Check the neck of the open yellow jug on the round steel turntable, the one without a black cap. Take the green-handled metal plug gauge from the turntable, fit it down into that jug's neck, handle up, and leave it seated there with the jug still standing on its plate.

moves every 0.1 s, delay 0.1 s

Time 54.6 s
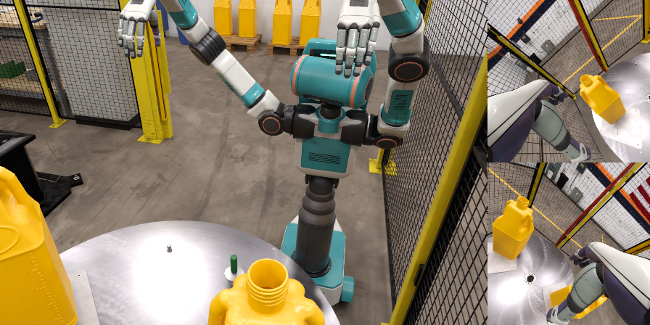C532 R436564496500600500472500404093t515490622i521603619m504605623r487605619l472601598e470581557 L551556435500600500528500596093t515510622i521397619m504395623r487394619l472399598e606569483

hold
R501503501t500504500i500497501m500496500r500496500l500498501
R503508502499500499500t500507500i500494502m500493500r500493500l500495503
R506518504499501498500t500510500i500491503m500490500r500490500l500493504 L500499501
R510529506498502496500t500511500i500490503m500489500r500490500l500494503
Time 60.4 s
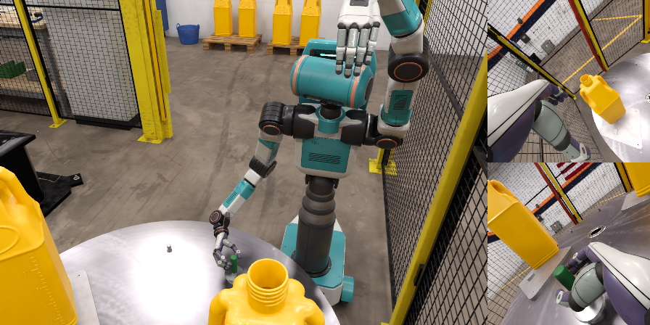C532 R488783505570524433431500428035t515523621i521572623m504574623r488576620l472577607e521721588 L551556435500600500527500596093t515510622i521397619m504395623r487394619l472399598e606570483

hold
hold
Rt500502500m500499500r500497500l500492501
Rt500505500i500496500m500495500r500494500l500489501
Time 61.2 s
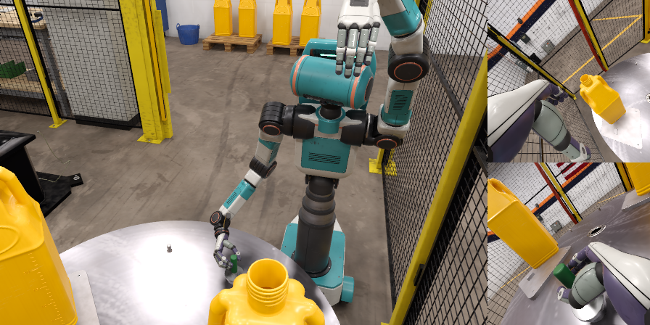C532 R488783505570524433431500428028t516527622i521570623m504570623r488569620l472568608e521721588 L551556435500600500527500596093t515510622i521397619m504395623r487394619l472399598e606570483

R500500500t499505500i500495500m500501500r500499499l500495500
Rt499500500i500495500m500502500l500493500
Rt500504499i500498500m500498500r500498499l500497500
Rt501514495i500493498m500494499r500499500
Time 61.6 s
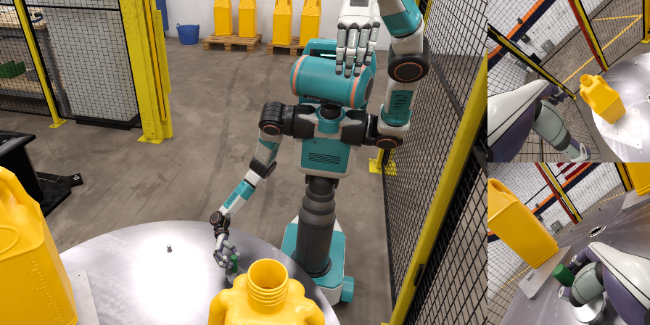C532 R488783505570524433431500428026t515528623i521566623m504569623r488567619l472562608e521721588 L551556435500600500528500596093t515510622i521397619m504395623r487394619l472399598e606570483

Rt502524491i499488497m500491498r500498500
Rt503526489i499486496m500492497r500497499
Ri499486496r500496499
Rl500499500
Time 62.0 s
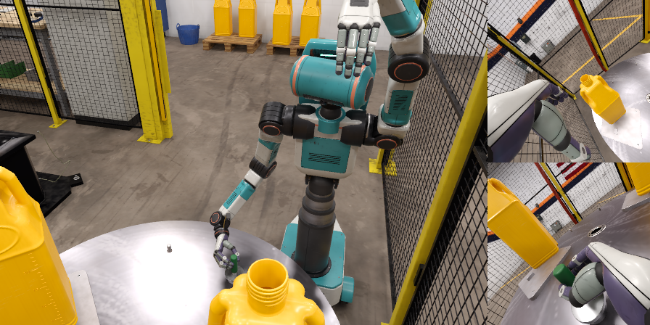C532 R488783505570524433431500428020t516530622i521565623m504566623r487566619l472563608e521721588 L551556435500600500527500596093t515510622i521397619m504395623r487394619l472399598e606570483

hold
hold
hold
R500495500
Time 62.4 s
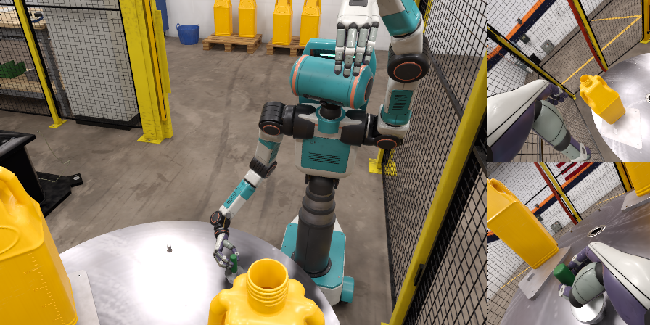C532 R488783505570524433431499428020t516531621i521565623m504567623r487566619l472562608e521721588 L550556435500600500528500596093t515510622i521397619m504395623r487394619l472399598e606570483

R500488500
R500477499
R499469498e500487521 L500499501
R499468499e494484524 L498500500
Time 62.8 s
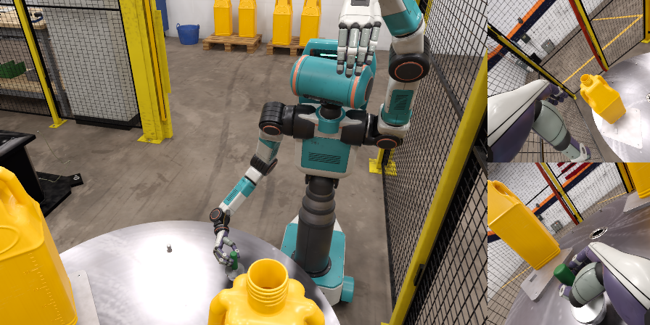C532 R488775505570525433431500428020t515531621i520565623m504566623r487566619l472562608e522718594 L551556435500600500527500596093t515510622i521397619m504395623r487394619l472399598e607570483

R499472499e495486520
R500480499e498492512 L500500500
R500487499t502523491m501492498r501496499
R500493500
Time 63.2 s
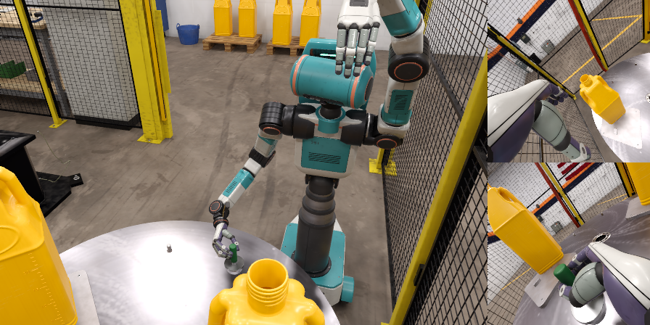C532 R488767504570525433431500428020t515531621i520566623m504566623r487566619l472562608e520714600 L551556435500600500528500596093t515510622i521397619m504395623r487394619l472399598e606570483

hold
R500499501
L501499501
hold
Re509505495
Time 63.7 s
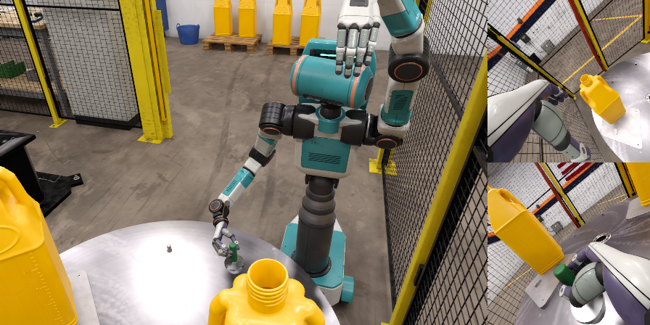C532 R488766504570524433431500428020t515531622i520565623m504566623r488566619l472562608e521713601 L551556435500600500527500596093t515510622i521397619m504395623r487394619l472399598e606570483

Re518509489
Re521511485 L500500500
R500497500e519509486
R499490498e508502498
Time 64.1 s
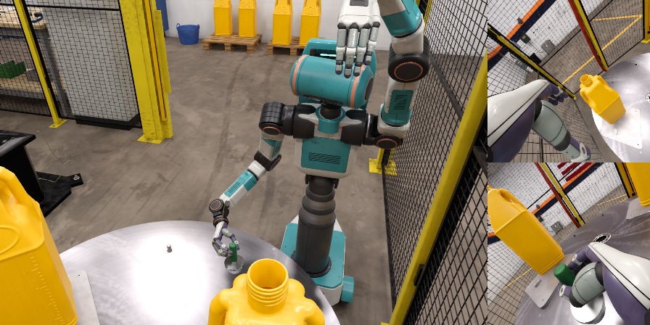C532 R488766504570524433431500428020t515531622i520565623m504566623r488566619l472562608e527717597 L551556435500600500528500596093t515510622i521397619m504395623r487394619l472399598e606570483

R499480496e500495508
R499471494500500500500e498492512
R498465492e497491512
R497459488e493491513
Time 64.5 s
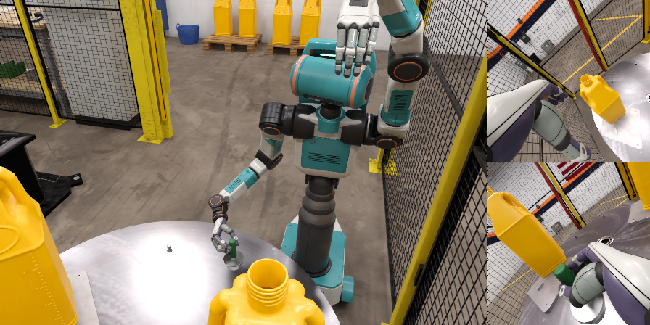C532 R487756502570524433431500428020t515531622i520565623m504566623r488566619l472562608e528716598 L551556435500600500527500596093t515510622i521397619m504395623r487394619l472399598e606570483

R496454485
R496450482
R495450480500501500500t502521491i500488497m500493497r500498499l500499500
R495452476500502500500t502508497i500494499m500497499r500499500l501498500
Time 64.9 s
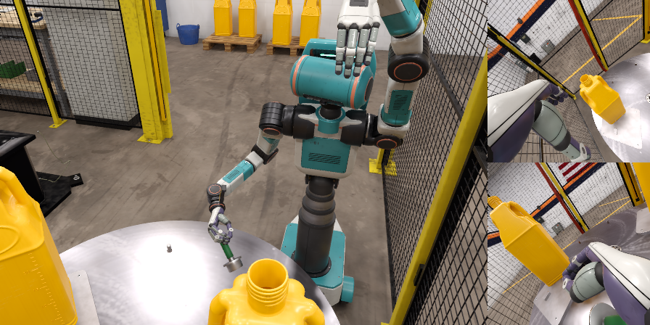C532 R485734494570525433430500428000t516547616i520557621m505559621r488563618l472562608e521711604 L551556435500600500527500596093t515510622i521397619m504395623r487394619l472399598e606570483

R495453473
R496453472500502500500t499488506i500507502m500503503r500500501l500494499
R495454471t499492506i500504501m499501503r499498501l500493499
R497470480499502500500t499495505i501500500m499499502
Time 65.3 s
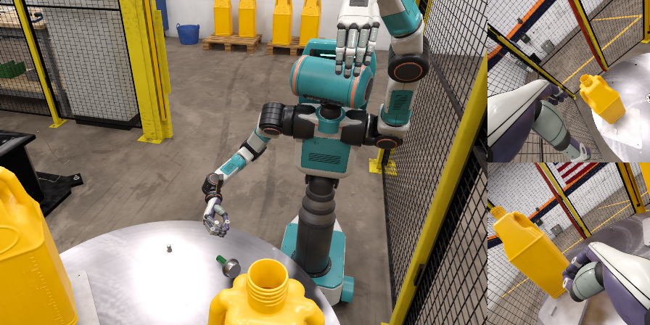C532 R483716483568525431429500430000t516544619i521559622m504559622r488563619l472557608e510709604 L551556435500600500528500596093t515510622i521397619m504395623r487394619l472399598e606570483

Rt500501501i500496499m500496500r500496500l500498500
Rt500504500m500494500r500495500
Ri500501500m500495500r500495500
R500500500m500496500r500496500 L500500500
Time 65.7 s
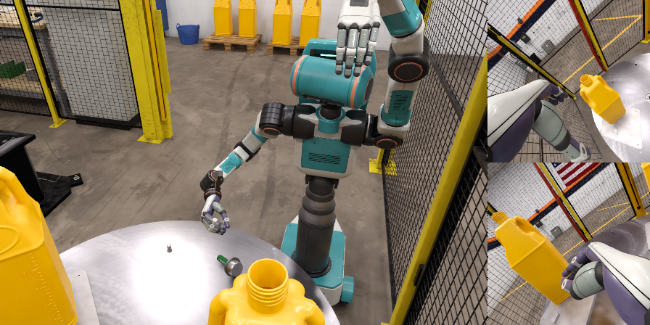C532 R482711479567525430428499431000t515542622i521557621m504554623r487558619l472554607e504708603 L551556435500600500527500596093t515510622i521397619m504395623r487394619l472399598e606570483

Rr500495500
Rt500499500i500498500m500501500r500498500l500501500
R500501502501500502500t500492500i500501500m500507500r500505500l500506501
R499504506504500504500t500489500i500504501m500511500r500510500l501509501
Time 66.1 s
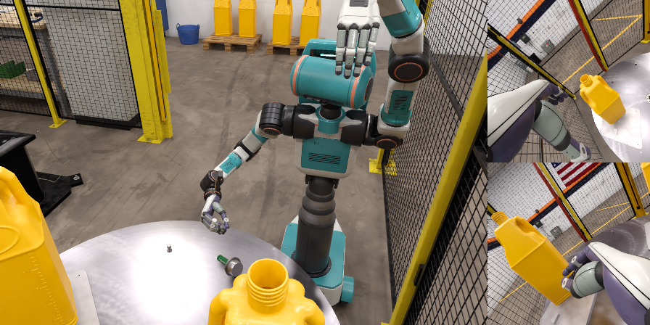C532 R482711479567525430428499431000t515543622i521558622m504553623r487553619l472555607e504708603 L551556435500600500528500596093t515510622i521397619m504395623r487394619l472399598e606570483

R498508513507500506500t500487500i500508501m500511500r501508500l499512501
R497514520509500508500t500487500i500510501m500512500r500511500l500509500
R496522527511501510500t500488500i500511500m500512500r500512500l500509500
R496528532512501512500t500488500i500512500m500512500r500513500l500511499 L500499501
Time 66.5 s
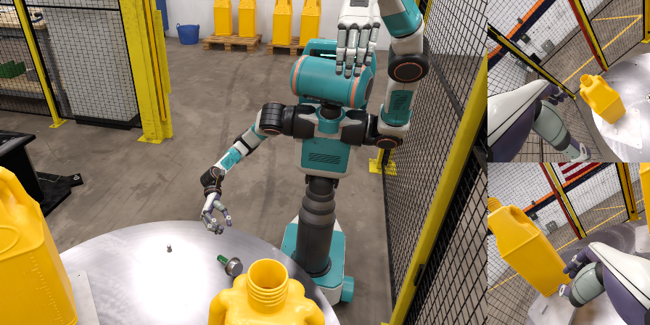C532 R481718488562542434428500431028t515526622i521569623m504569623r488568619l472568608e504701610 L551556435500600500527500596093t515510622i521397619m504395623r487394619l472399598e606570483

R495531534513500513500t500488500i500512500m500511500r500512500l500514498
R495533534514500513500t500488500i500511500m500511500r500512500l501511498
R496534533514501513500l501509498
R497535531513501513500i500504500l500505499
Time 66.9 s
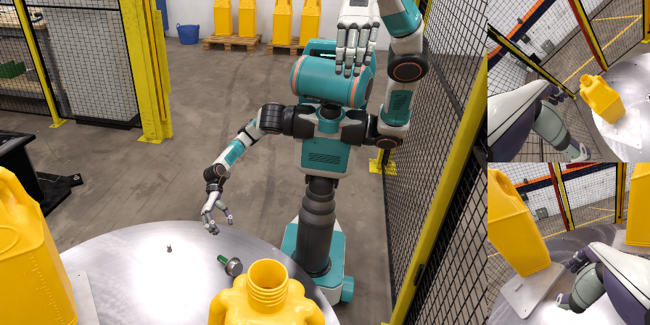C532 R479733503551566445427500432055t515513622i521582623m504583623r488583619l473582606e510693618 L551556435500600500528500596093t515510622i521397619m504395623r487394619l472399598e606570483

R497537528514500512500
R497539527514500512500
R497541526514501513500l500501500
R498542523514501513500
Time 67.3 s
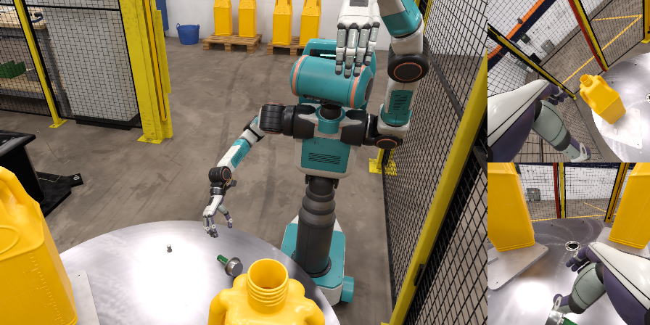C532 R477751516537584460426501433058t515511622i521584623m504584623r488584619l472585606e517693620 L551556435500600500528500596093t515510622i521397619m504395623r487394619l472399598e606570483

R498543520514501513500
R499544517514500513500e521516490
R500544513513500513500e515515489
R500542509513501513500e513517486
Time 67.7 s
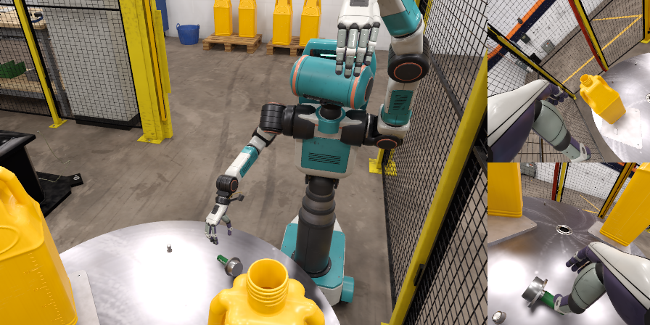C532 R476768523522595477426501433058t515511622i521584623m504584623r488584619l472586605e524697617 L551556435500600500527500596093t515510622i521397619m504395623r487394619l472399598e606570483

R501536506513501512500e514518484 L500500500
R501529502512501511500e515518483
R501521500510500509500e513515485
R501513500508500507500e510511489
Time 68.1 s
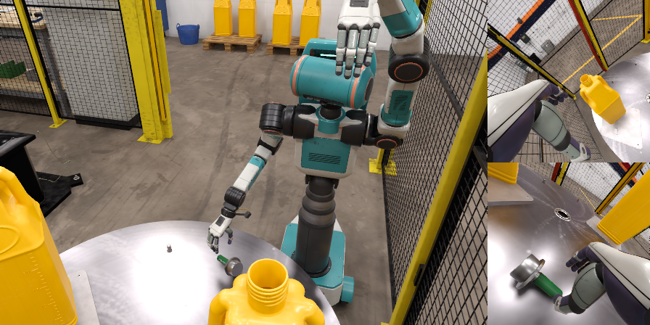C532 R476784526505600494425500434058t515511622i521584623m504584623r488584619l472586605e530705611 L551556435500600500528500596093t515510622i521397619m504395623r487394619l472399598e606570483

R500506500505500505500e506506493
R500502500 L500500499
R500500499 L501499500
hold
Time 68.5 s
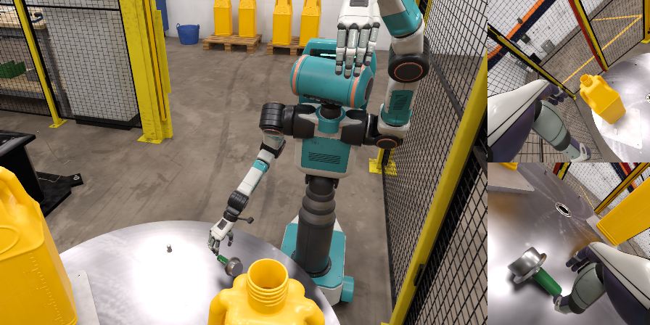C532 R476786526500600500425500434058t515511622i521584623m504584623r488584619l472586605e533708608 L551556435500600500527500596093t515510622i521397619m504395623r487394619l472399598e606570483

hold
R500503501
R500509502500501500500e497501499 L499500501
R501517501e493503498 L499500501
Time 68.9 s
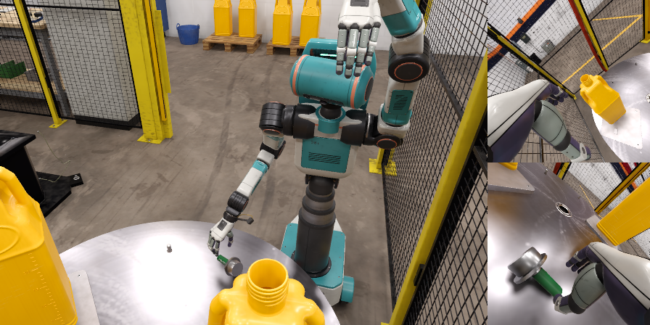C532 R475787526500600500425500434058t515511622i521584623m504584623r488584619l472586605e533708607 L551556435500600500527500596093t515510622i521397619m504395623r487394619l472399598e606570483

R500523500500501500500e491505495
R500526500500501500500e491507493
R500526500500501500500e491507492
R500522500500501500500e492506493
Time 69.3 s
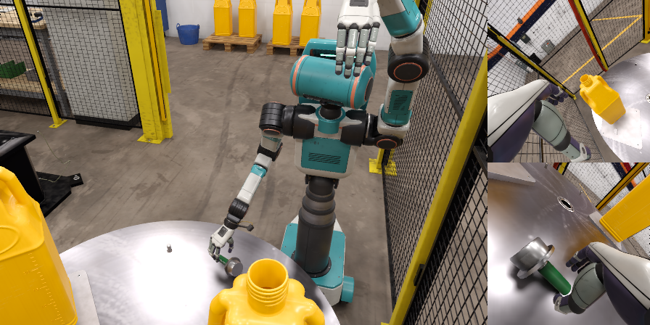C532 R476799526500600500424500436058t515511622i521584623m504584623r488584619l472586605e528711605 L551556435500600500527500596093t515510622i521397619m504395623r487394619l472399598e606570483

R499515500e494504495
R500508500e497502497
Re499501499
hold
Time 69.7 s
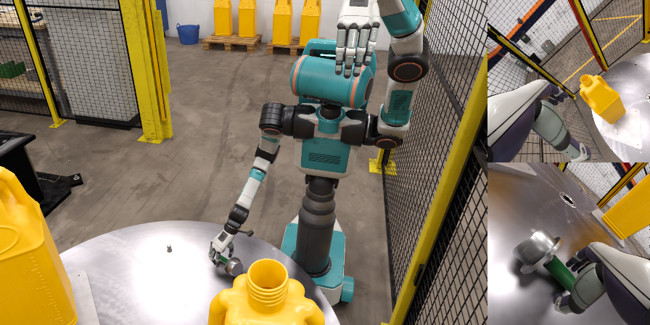C532 R475803526500600500423500436058t515511622i521584623m504584623r488584619l472586605e527712603 L551556435500600500528500596093t515510622i521397619m504395623r487394619l472399598e606570483

hold
Ri500501500m500499500
Rt500504500i500497500m500496500r500496500l500497501
Rt500507500i500493500m500492500r500493500l500493502
Rt500510500i500490500m500490500r500490500l500490502
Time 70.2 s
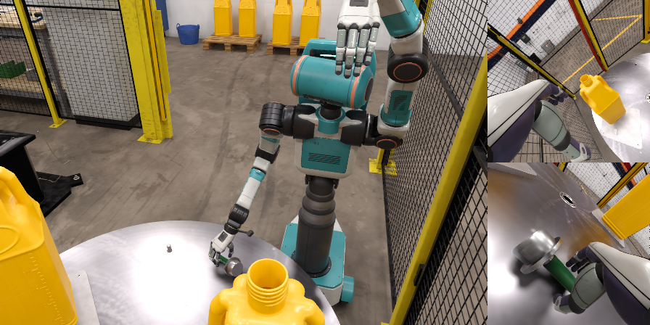C532 R475803526500600500423500436055t515513622i521583623m504582623r488582619l472584606e527712603 L551556435500600500527500596093t515510622i521397619m504395623r487394619l472399598e606570483

Rt500509500i500490500m500489500r500489500l500489502
Ri500490500r500489500l500489501
Rt500504500i500494500m500494500r500495500l500496500
Rt500504500i500494500m500496500r500496500l500497500
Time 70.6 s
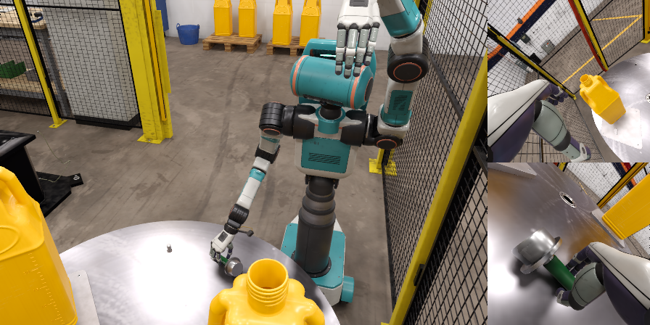C532 R475803526500600500423500436032t515523622i521570623m504569623r488569620l472570608e527712603 L551556435500600500528500596093t515510622i521397619m504395623r487394619l472399598e606570483

Rl500498500
Rt500504500
Rt500503499i500497499m500498499r500497500l500497500
Rt501509498i500494499m500496499r500494500l500495500
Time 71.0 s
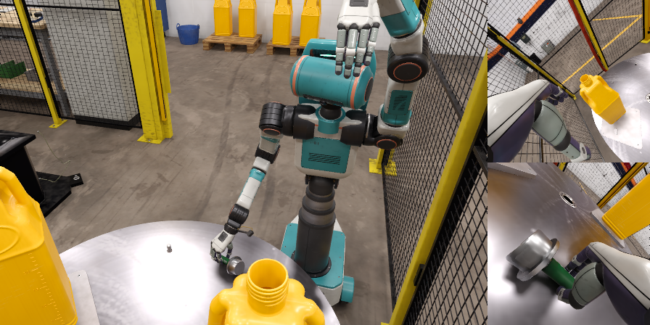C532 R475803526500600500423500436026t515525622i521566623m504567623r488567620l472568608e527712603 L551556435500600500528500596093t515510622i521397619m504395623r487394619l472399598e606570483

Rt501514495i499491498m500494498r500494500l500494500
R500500500t501515495r500497499
Rr500497499l501497500
Rt500513497i500494499
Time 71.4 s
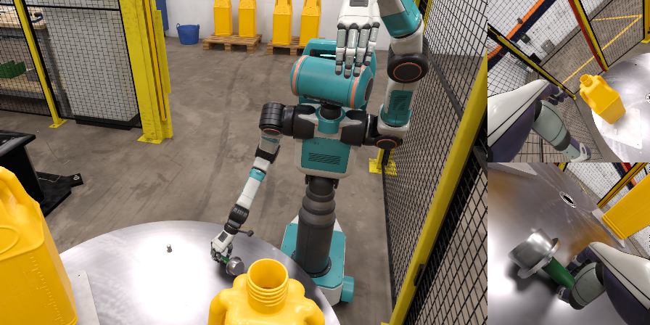C532 R475804526500600500423500436023t516526622i521563623m504565623r487564620l472562608e527712603 L551556435500600500527500596093t515510622i521397619m504395623r487394619l472399598e606570483

R501498500t500512497r500498499
R501495499t500511497i500494499e496497503
R502491498t500510497i500496499m501497499e491495506
R503486495t500507498i500497499r501500500e489493507
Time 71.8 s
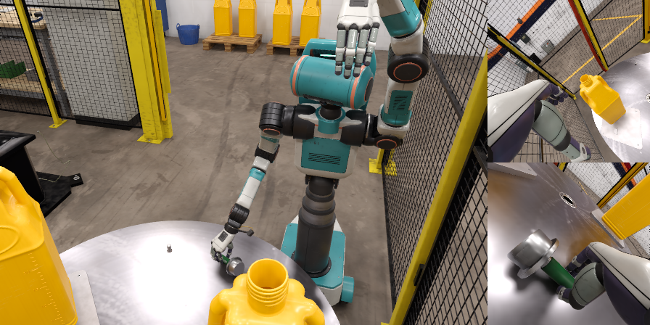C532 R476802525500600501423500436024t515526622i521564623m504565623r487564619l473561608e525711604 L551556435500600500527500596093t515510622i521397619m504395623r487394619l472399598e606570483

R506483494t500506499i500498500m500498500e488493507
R507482492t500505499m500499500e491494506
R508484491t500507499r500499500
R508484490t500506499
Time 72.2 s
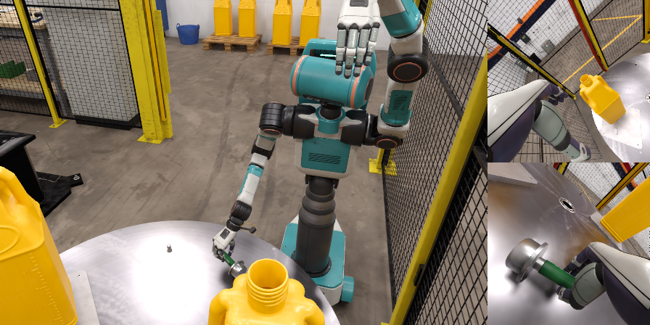C532 R479795522500600500423500436024t515525622i521564623m504565623r488565620l473561608e522709607 L550556435500600500528500596093t515510622i521397619m504395623r487394619l472399598e606570483

R509485490t501504499
R509485489t501503499i500498500m499500500
R510486488
R511487488t501502500i500499500e500502498
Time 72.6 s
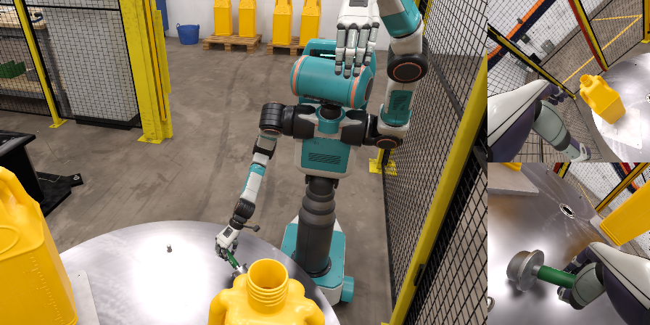C532 R482789518500600500423500436024t514525622i521565623m504565623r488564620l473561608e523709607 L550556435500600500528500596093t515510622i521397619m504395623r487394619l472399598e606570483

R511488487m501500500e492501498
R511490486e494503496
R512492486e500505494
R513493486
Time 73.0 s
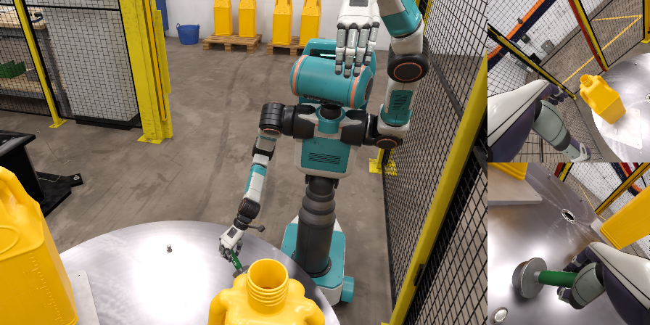C532 R487784511500600500423500436025t515525622i521565623m504565623r488564620l473561608e523711604 L551556435500600500528500596093t515510622i521397619m504395623r487394619l472399598e606570483

R513495485e502507491
R513496485t500501500e494507491
R513498485e494507491
R513499485t500503500i500502500m500501500r500503500l500505500e502508489
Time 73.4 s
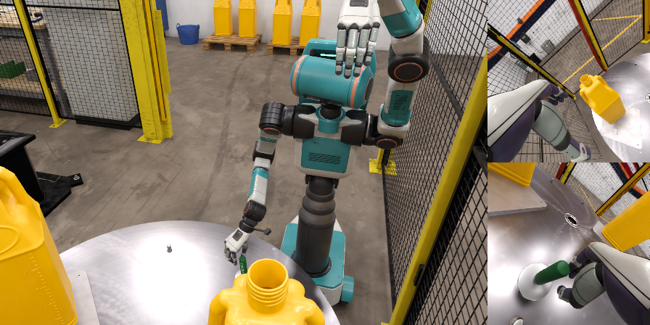C532 R492782505500600500423500436023t515527622i521564623m504565623r488564620l473561608e522713601 L551556435500600500527500596093t515510622i521397619m504395623r487394619l472399598e606570483

R512501486e501508489
R511502488r500502500e493506490
R508502491l500504500e491504493
R505501494
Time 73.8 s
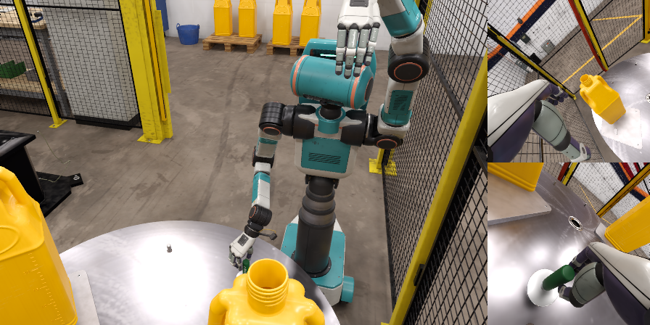C532 R497783500500600500423500436022t514529622i521566623m504566623r488567620l473566608e521716597 L551556435500600500527500596093t515510622i521397619m504395623r487394619l472399598e606570483

R503501497
hold
Rt501501499
hold
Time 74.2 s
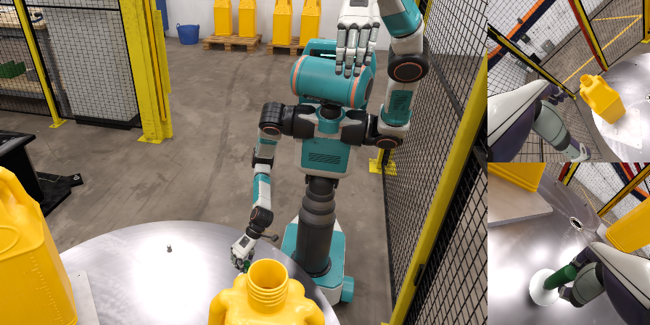C532 R498783499500600500423500436023t514528622i521566623m504566623r488567620l473569608e521717595 L551556435500600500527500596093t515510622i521397619m504395623r487394619l472399598e606570483

Rt502502499i500499500m500499500r500499500l500499500
R500500500498500499500t502499500i500503500m500503500r500503500l500503500
R500499501496500497500t502494500i500507500m500507500r500506500l500506500 L501499501
R500499502494500494500t501490500i500511500m500510500r500510500l500509499
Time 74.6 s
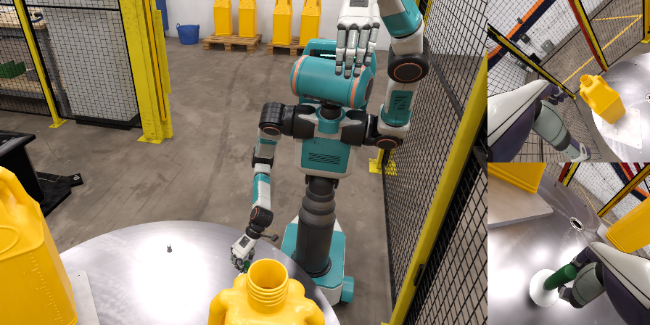C532 R498783499502600498423500436027t516527622i521568623m504568623r488569620l473571608e520716597 L551556435500600500528500596093t515510622i521397619m504395623r487394619l472399598e606570483

R500500502491500491500l500507499
R500501502489499490500t499495500i500504499 L500500499
R500500502487499489500t499499500
R500500502487499488500 L500500501
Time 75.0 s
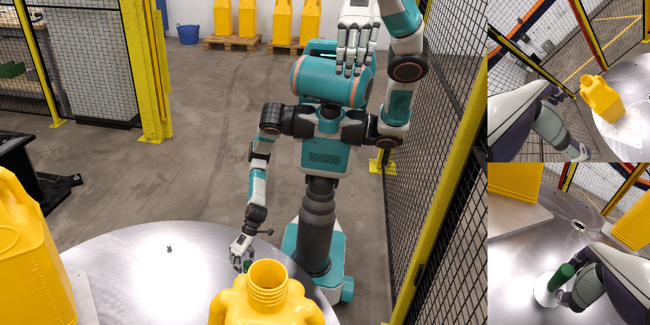C532 R499784499514598484424501435042t516519622i521576623m504576623r488576620l473578607e517713601 L551556435500600500527500596093t515510622i521397619m504395623r487394619l472399598e606570483

R500500503487499487500
R499500502486499487500
R499501503486500487500
R499501502487500488500
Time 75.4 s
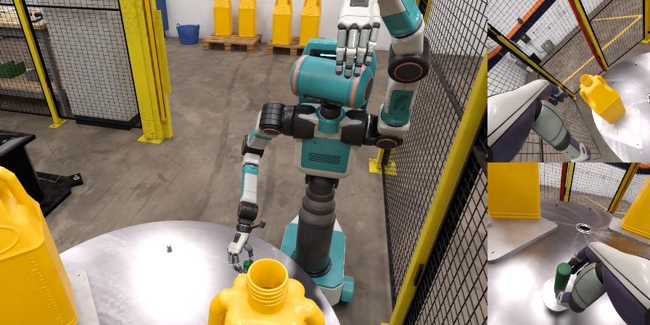C532 R499783499534586463425501434042t515519622i521576623m504576623r488577620l473578607e509706606 L551556435500600500527500596093t515510622i521397619m504395623r487394619l472399598e606570483

R499501501487499488500
R499501501486499488500
R499501501486499487500
R500501500487499487500
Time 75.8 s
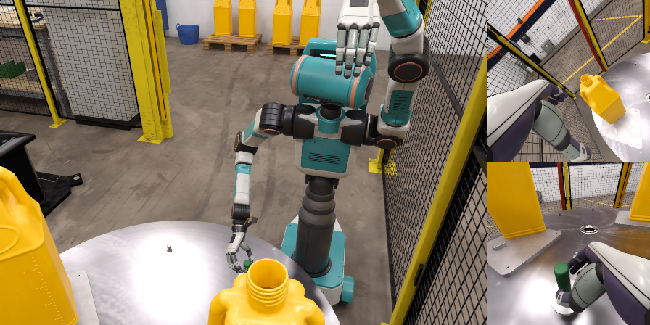C532 R500783499549569447426501433042t515519622i521576623m504576623r488577620l473578607e500703606 L551556435500600500528500596093t515510622i521397619m504395623r487394619l472399598e606570483

R500502500487499488500
R500502501487500488500
R499501500487500488500
R499501500487499488500
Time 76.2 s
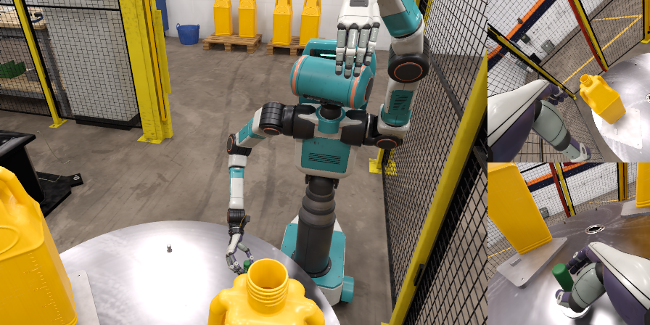C532 R500783498559551437427501432042t515519622i521576623m504576623r488577620l473578607e495704603 L551556435500600500528500596093t515510622i521397619m504395623r487394619l472399598e606570483

R500502500486499487500
R500502500487499488500
R501501500489499490500
R501501500491499491500
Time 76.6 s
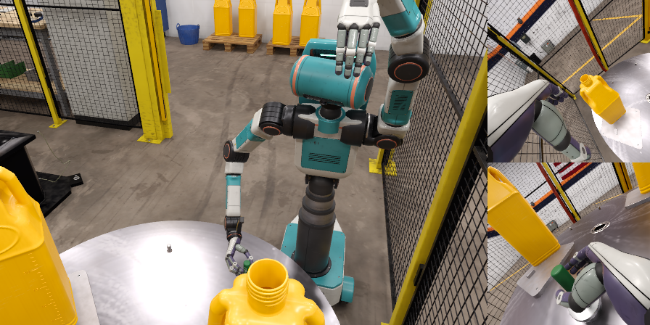C532 R500783498567524430428500431042t515519622i521576623m504576623r488577620l473578607e491709594 L551556435500600500527500596093t515510622i521397619m504395623r487394619l472399598e606570483

R501501499493499493500
R500500499496500496500
hold
R501500501500500500500
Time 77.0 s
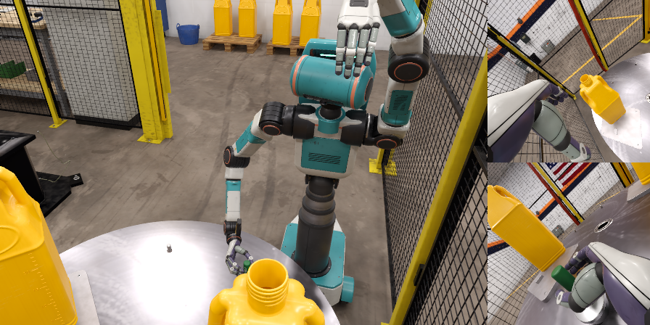C532 R500783498569514429428500430042t515519622i521576623m504576623r488577620l473578607e492711590 L551556435500600500527500596093t515510622i521397619m504395623r487394619l472399598e606570483

hold
R500500500t500501500i500501500m500499500r500499500
Rt500504500i500497500m500496500r500496500l500497501
R501500499t500505500i500496500m500495500r500495500l500495501
Rt500505500m500495500r500495500
Rt500504500i500496500m500495500r500495500l500495500
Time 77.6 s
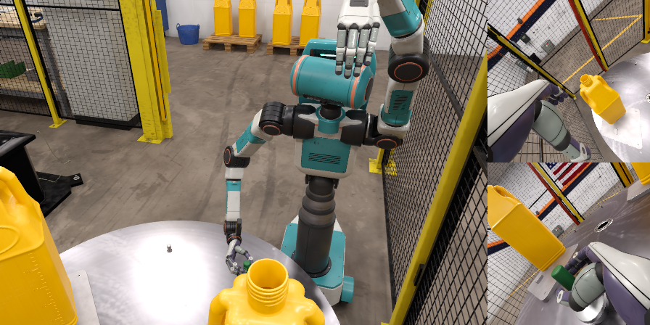C532 R500783498569514429428500430036t515522622i521574623m504573623r488573620l473575608e492711590 L551556435500600500527500596093t515510622i521397619m504395623r487394619l472399598e606570483

R500500500t500504500i500497500m500495500r500495500
Rt500504500i500497500m500495500r500495500l500497500
Rt500504500i500497500m500499500r500494500l500495500
Rt500504500i500497500r500499500l500494500
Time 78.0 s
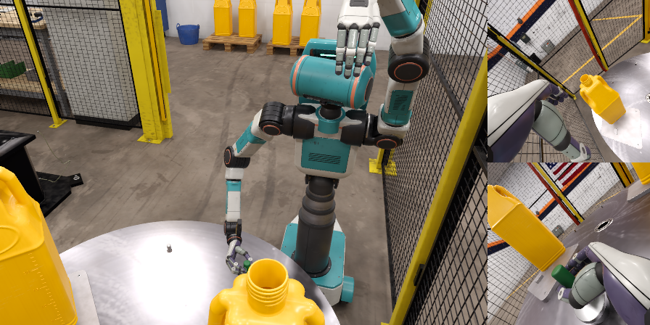C532 R501783497569514429428500430026t515527622i521569623m504567623r488567620l473570608e492712590 L551556435500600500527500596093t515510622i521397619m504395623r487394619l472399598e606570483

Rt500499500i500497500
Ri500496500l500495500
Rt500503499i500501500m500498499r500498499l500499500
Rt501516495i500494498m500495498r500497499
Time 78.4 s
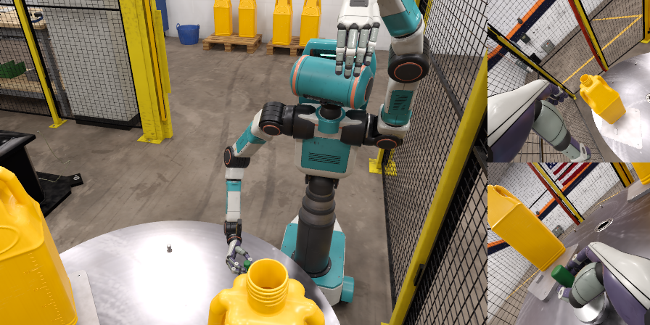C532 R501784497569514429428500430026t515527622i521567623m504568623r488567620l472563608e492712590 L551556435500600500527500596093t515510622i521397619m504395623r487394619l472399598e606570483

Rt503528489i499487496m500491497r500495499
Rt504532485i499483495m500489496r500495499
Rt504531486r500494498
hold
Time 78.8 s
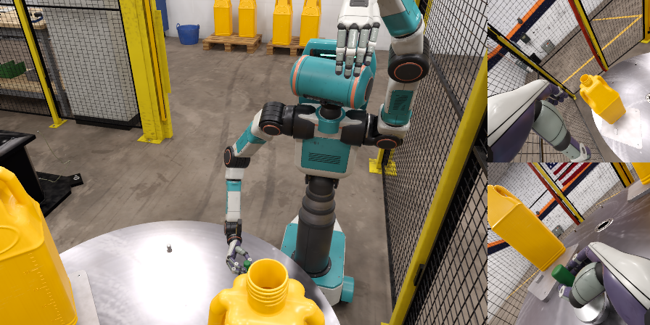C532 R501783497569514429428500430021t515530621i520566622m504567623r487567620l472564608e492712590 L551556435500600500527500596093t515510622i521397619m504395623r487394619l472399598e606570483

hold
R500497500
R499493500r501495499
R499484499e498492510
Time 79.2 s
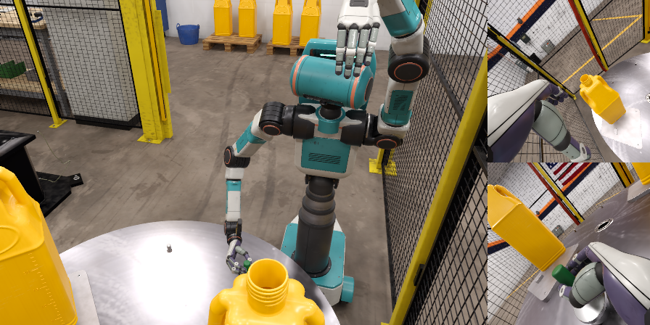C532 R501783498569515429428500430021t515530621i520567622m504567623r487566619l472564608e492711591 L551556435500600500527500596093t515510622i521397619m504395623r487394619l472399598e606570483

R499475498e496488515
R499472499
R498474499
R498479499
